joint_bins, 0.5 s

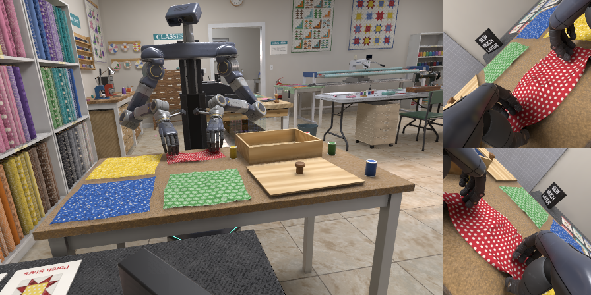R joints 67 32 -97 110 14 -62 26, 473 -121 24, 13 4 -99, 95 27 14, 33, tips 15 23 124, 21 71 125, 4 71 125, -12 72 121, -28 74 109. L joints 47 33 -92 107 4 -68 43, 472 53 24, 14 -3 -99, -96 24 -14, 34, tips 15 -23 125, 21 -71 126, 4 -71 126, -12 -72 122, -28 -73 109. Torso joints 562. Base. Camera 1625 -58 360, -95 13 -28, 15 99 -5

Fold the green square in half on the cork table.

99 146 160 140 145 100 135 132 128 122 128 128 133 128 128 133 128 128 134 128 128 133 128 106 146 157 140 151 101 126 128 128 132 128 128 124 128 128 124 128 128 124 128 128 123 128 128 128 128 128
